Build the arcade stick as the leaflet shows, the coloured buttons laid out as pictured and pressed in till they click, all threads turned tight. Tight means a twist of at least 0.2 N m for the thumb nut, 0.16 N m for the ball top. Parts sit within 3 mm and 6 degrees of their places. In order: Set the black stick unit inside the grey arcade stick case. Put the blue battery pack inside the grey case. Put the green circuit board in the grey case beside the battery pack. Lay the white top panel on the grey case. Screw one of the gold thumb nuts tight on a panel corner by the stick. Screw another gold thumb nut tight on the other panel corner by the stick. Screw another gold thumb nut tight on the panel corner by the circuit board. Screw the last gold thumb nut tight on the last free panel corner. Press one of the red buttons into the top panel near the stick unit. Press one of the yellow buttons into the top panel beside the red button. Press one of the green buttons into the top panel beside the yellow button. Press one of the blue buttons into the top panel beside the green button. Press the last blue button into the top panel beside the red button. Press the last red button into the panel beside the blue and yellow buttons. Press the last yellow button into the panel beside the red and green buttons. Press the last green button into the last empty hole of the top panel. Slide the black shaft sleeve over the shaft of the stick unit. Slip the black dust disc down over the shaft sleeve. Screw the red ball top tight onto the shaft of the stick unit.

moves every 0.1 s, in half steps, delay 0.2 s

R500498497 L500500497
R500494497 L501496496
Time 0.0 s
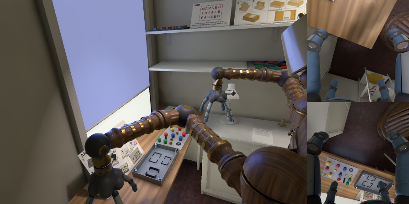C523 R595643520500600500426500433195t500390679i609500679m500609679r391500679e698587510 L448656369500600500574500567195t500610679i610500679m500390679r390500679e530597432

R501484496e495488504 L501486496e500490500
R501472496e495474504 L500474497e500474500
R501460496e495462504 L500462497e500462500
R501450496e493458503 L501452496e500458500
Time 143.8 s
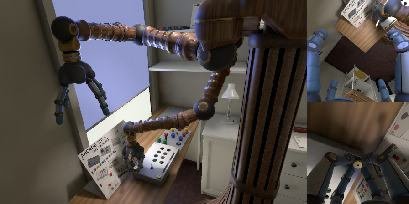C523 R458699465500600501428500570033t500474679i526500679m500526679r473500679e559602455 L428567407500600500547500588195t500610679i610500679m500390679r390500679e484507495

R503498501500398500500
R504498502500398500500
R504500502500398500500e494514526
R501500502500396500500
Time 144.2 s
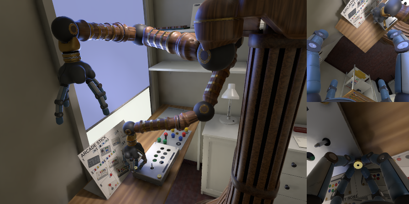C523 R458699465500600501400500499033t500474679i527500679m500526679r473500679e561607461 L428567407500600500547500588195t500610679i610500679m500390679r390500679e484507495

R503498501497396499500
R504498502497396499500e495514528
R503498501498398501500
R503498501500400500500
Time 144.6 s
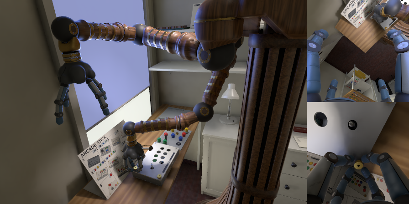C523 R458699465500600500430501428033t500474679i527500679m500526679r473500679e561611467 L428567407500600500547500588195t500610679i610500679m500390679r390500679e484507495

R503498501500400500500e493508522
R504498502498404501500t500502500i498500500m500498500r503500500
R503498501498424501500t500505500i495500500m500495500r506500500
R504502502500450500500m500495500
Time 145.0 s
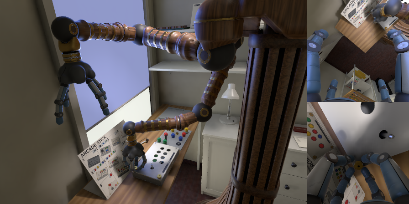C523 R458699465500600500500500400033t500474679i527500679m500526679r473500679e561614472 L428567408500600500547500588195t500610679i610500679m500390679r390500679e484507495

R503500501500476500500t500505500i495500500m500494500r506500500
Rt500505500i495500500m500494500r506500500
Rt500505500i495500500m500499499r501501499
R504500502500500500500t500505500i494500500m500500499
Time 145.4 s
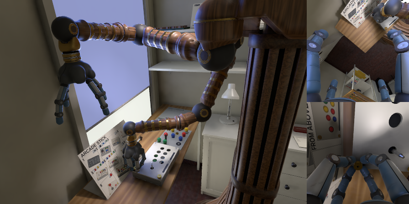C523 R458699465500600500541500409024t500479679i522500679m500522679r478499679e562616475 L428567408500600500547500588195t500610679i610500679m500390679r390500679e484507495

Rt500502499i497500499m500494498r506501498
R503500501500504500500t500504497i494500496m500489496r511500496
R503500501500522500500t500506495i490500493m501484493r516500493
R503500501500544500500t500508495i488500493m500485492r515500492e495490486
